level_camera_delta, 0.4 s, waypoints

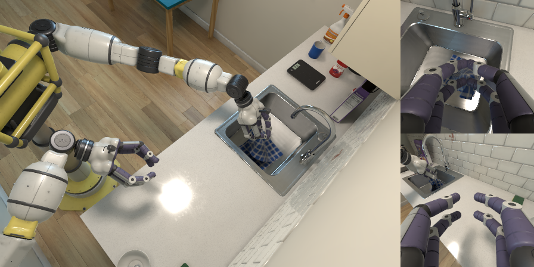R -127 1007 360, 90 42 -11, -12 0 -99, 37, tips 29 -31 234, 29 31 234, -29 31 234, -29 -31 234. L 431 1176 632, 55 78 -32, -51 1 -86, 0, tips 29 8 234, 29 -10 235, -29 -13 233, -29 11 232. Camera 2160, 7 88 47, 100 -8 0

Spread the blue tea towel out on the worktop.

R500500500500500500500t500500500i500500500m500500500r500500500 L496432503497498494500t500463478i500553465m500547470r500453470
